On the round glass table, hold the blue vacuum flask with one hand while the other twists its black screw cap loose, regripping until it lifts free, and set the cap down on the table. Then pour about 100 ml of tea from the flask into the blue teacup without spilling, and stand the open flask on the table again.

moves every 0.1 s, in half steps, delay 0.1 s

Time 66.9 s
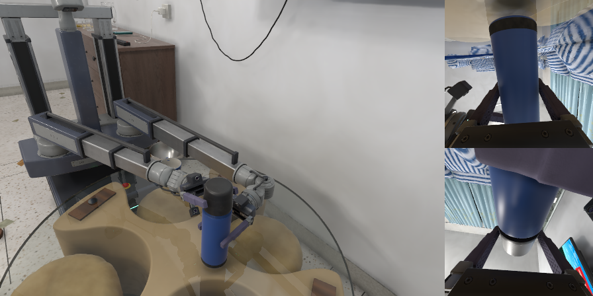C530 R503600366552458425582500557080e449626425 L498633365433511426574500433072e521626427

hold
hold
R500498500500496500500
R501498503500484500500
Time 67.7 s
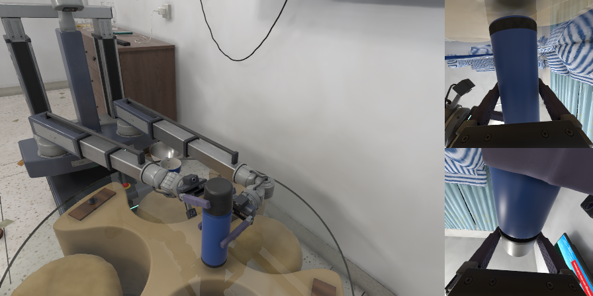C530 R504600366568458440567500575071e440626418 L498633365434511426575500433072e521626428

R500496504499456497500
R500496504499456497500
R502496505499456497500
R502494505499448497500
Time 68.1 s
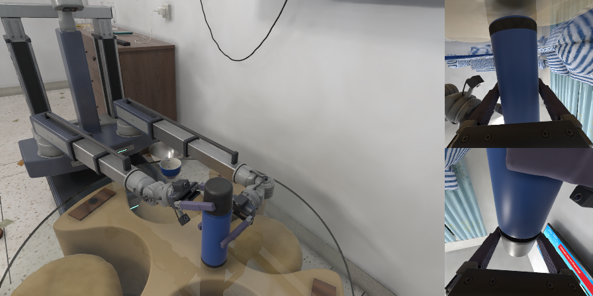C530 R504600367583459462542500591071e433626407 L498633365434511426575500433072e521626428

R502494507499436497500 L499496502
R501494509499430497500
R501494509499428497500
R499496508499428497500
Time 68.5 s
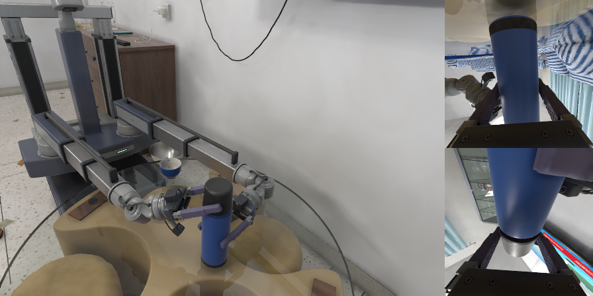C530 R505600368591459495505500600071e430626386 L498633365434511426575500433072e521626428

R498496510501428498500
R496496509501428498500
R496496509501428498500
R495496507501438498500
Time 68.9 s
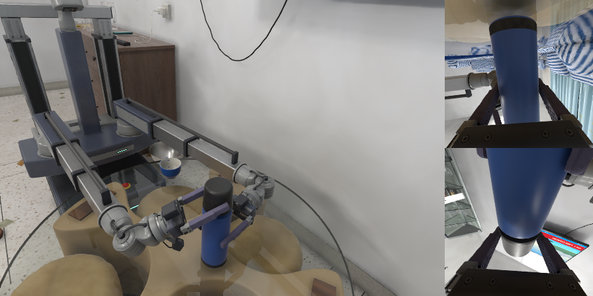C530 R504600370580459543453500588071e438626362 L498633365434511426574500433072e521626427

R496496505501452498500
R497492503501470496500
R499486502504486495500
R497484501
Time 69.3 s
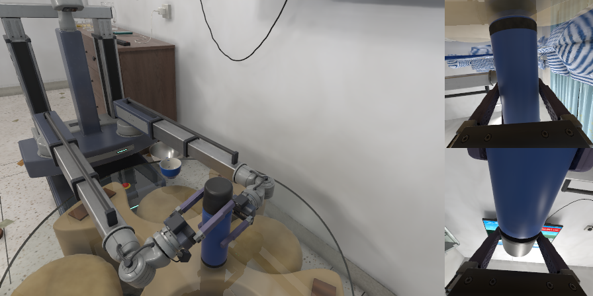C530 R504599371568457559434499575071e445626353 L498633365434511426574500433072e521626428

R497490501501500496500
hold
hold
hold
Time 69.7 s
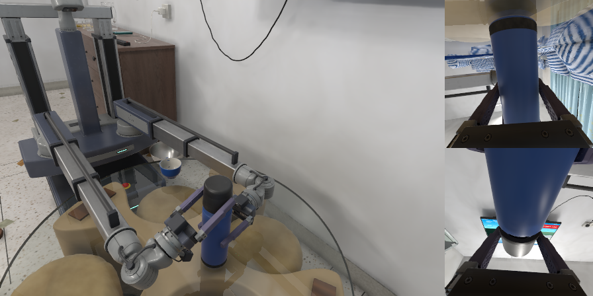C530 R504598371568456559434500575071e445626353 L498633365433511426574500433072e521626428

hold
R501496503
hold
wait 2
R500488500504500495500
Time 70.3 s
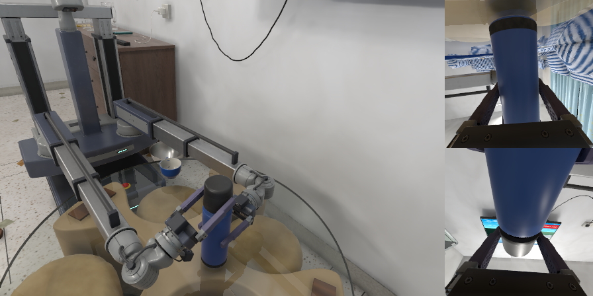C530 R504598371568456559434500575071e445626353 L498633365433510426574500433072e521626428

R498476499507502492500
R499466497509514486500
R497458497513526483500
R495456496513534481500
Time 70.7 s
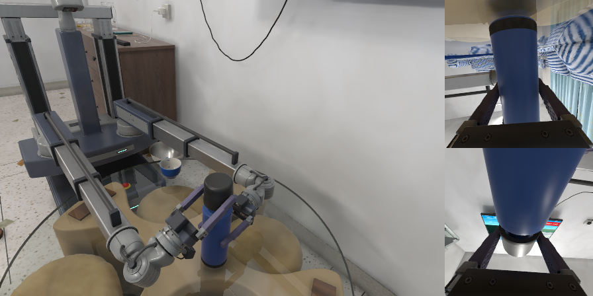C530 R504594370568449553438500579072e445626357 L498632365433510426574500433072e521626428

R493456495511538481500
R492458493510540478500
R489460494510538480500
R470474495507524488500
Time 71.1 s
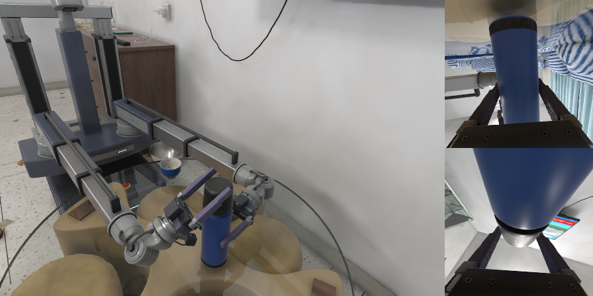C530 R503586369571435529463501593073e441626369 L498633365433511426574500433072e521626428

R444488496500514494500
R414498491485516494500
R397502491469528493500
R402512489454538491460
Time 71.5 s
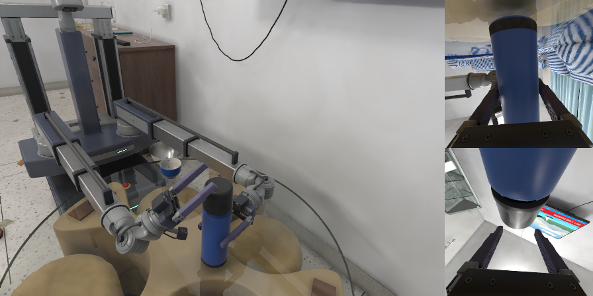C530 R488585368571434524476510597061e427626371 L498633365433511426574500433072e521626428

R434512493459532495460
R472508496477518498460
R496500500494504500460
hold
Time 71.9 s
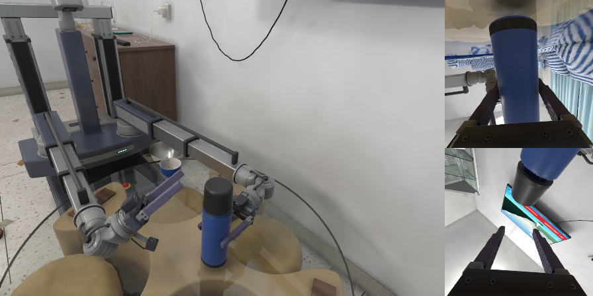C530 R480587367574437526491528596061e418626370 L498633365433511426574500433072e521626428

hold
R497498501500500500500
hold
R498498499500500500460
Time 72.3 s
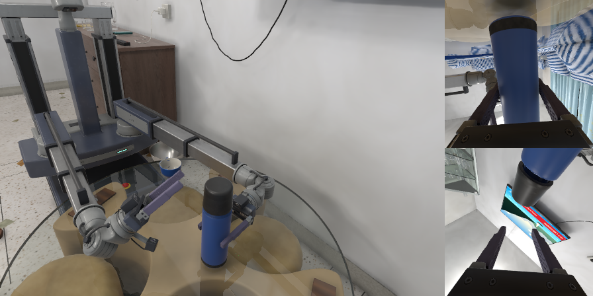C530 R480587367574437526491528595048e418626370 L498633365433511426574500433072e521626428

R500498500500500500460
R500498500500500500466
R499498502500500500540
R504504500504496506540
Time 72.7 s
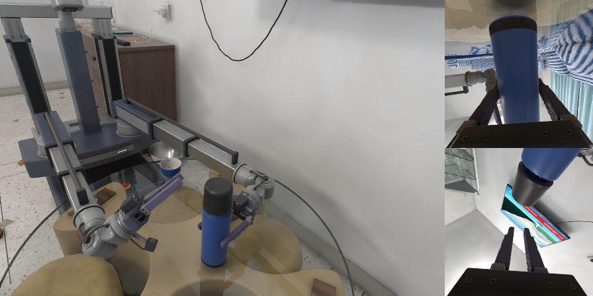C530 R480587366574437526491528595012e418626370 L498633365433511426574500433072e521626428

R508512496508492512540
R514524492514486520540
R516532491517482528540
R517538489520480531540
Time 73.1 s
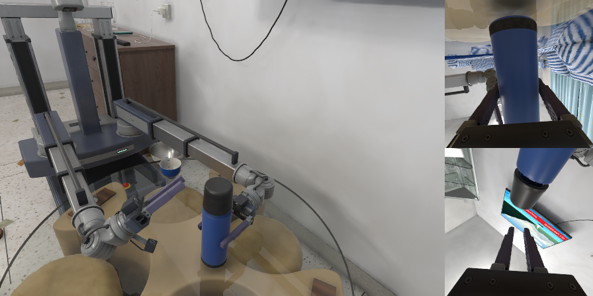C530 R482590366578443527482521596030e418626368 L498633365433511426574500433072e521626428

R515540489520482531540
R513534488518486526537
R508524490514490520500
R504514495
